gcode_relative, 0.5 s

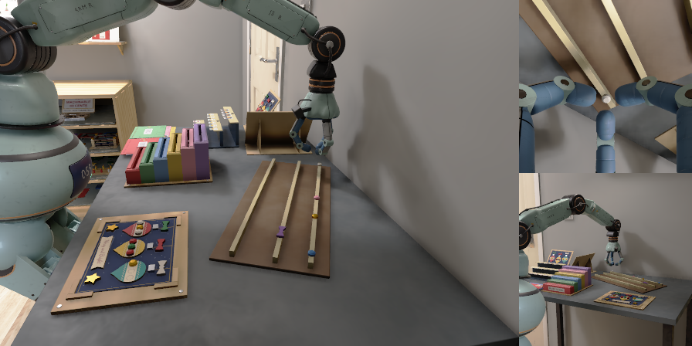R 637 -131 64, -1 -1 -100, -12 99 0, 20, tips 0 -18 133, 16 9 133, -15 9 133. Base. Camera 349 -848 336, 18 90 -40, 98 -19 2

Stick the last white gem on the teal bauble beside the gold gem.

G91 G1 X19.7 Y15.9 Z-1.9 A0.3 B0.0 C0.5 S20.0
